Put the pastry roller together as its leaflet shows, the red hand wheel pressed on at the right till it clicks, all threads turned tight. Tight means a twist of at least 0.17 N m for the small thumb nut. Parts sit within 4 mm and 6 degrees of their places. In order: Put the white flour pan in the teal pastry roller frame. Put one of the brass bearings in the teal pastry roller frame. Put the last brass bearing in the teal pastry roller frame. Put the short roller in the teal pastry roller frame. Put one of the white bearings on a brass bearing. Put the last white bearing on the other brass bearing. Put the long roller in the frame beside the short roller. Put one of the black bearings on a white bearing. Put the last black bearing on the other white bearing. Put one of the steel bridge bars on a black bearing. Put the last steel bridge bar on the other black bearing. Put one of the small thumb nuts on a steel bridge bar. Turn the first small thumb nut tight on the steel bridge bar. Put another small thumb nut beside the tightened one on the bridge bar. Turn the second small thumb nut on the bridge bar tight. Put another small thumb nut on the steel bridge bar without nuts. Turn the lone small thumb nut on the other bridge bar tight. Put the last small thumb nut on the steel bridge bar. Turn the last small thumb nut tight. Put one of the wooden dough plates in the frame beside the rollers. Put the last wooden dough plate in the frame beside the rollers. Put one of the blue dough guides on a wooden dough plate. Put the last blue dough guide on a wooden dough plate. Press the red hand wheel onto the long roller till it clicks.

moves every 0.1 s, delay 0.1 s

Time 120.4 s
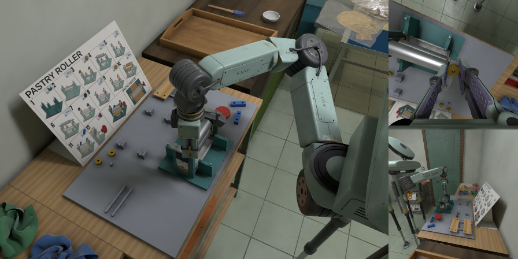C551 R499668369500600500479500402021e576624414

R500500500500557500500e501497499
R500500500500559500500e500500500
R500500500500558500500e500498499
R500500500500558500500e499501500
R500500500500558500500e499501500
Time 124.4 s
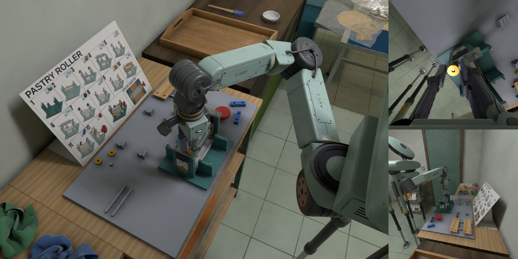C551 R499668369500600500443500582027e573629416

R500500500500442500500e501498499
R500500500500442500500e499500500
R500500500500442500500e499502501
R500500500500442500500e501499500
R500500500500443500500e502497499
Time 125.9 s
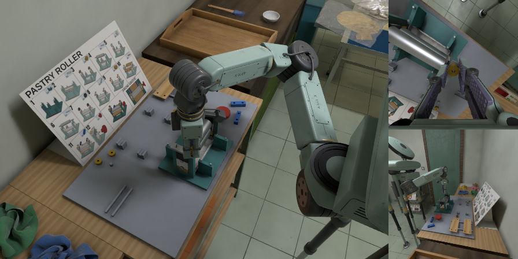C551 R499668369500600500510500401021e571633417

R500500500500500500504
hold
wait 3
R500500500500523500500e508485496
R500500500500547500500
R500500500500558500500
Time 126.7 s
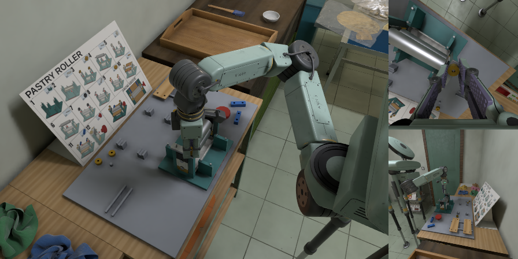C551 R499668369500600500499500400021e572631417

R500500500500557500500
R500500500500558500500e507483493
R500500500500558500500e500498499
R500500500500558500500e500499499
R500500500500559500500e500497498
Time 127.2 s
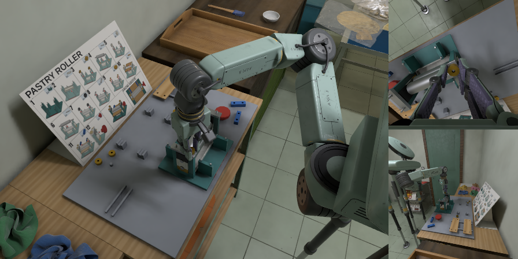C551 R499668369500600500414500450021e577621413

R500500500500558500500e499501500
R500500501500558500500e497505502
R500500501500558500500e500499499
R500500501500558500500e500498499
R500500501500559500500e499500500
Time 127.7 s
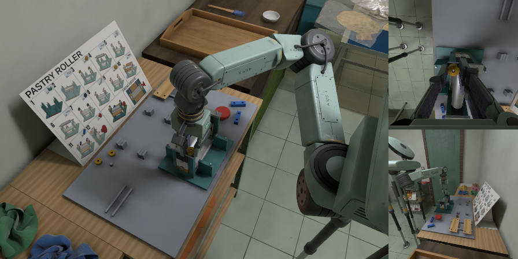C551 R499668369500600500413500550021e577621413

R500500501500559500500e499501501
R500500501500557500500e500500500
R500500501500559500500e500500500
R501500501500558500500e501499499
R501500501499558500500e501500500
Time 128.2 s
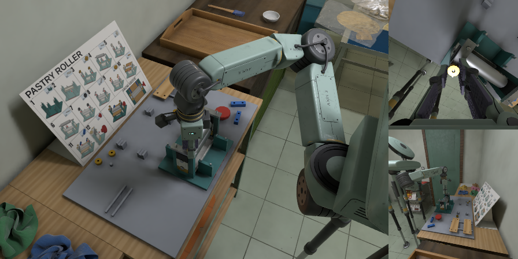C551 R499668369500600500501500600021e577621413

R501500501499558500500e499503501
R501500500500558500500e500499499
R501500500500559499500e501498499
R501500500500559499500e500501501
R501500500500559500500e498504502
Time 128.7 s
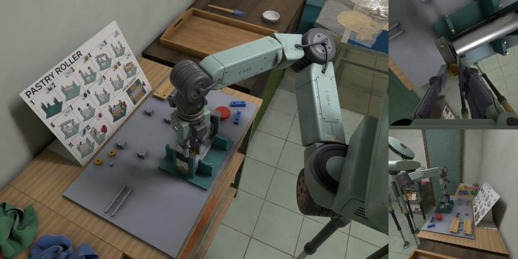C551 R499668369499600500587500550021e577620413

R501500500500557500500e501497499
R501500500499557500500e503494497
R501500500499554500510e504493496
R501500500500536500506
R501500500500512500500
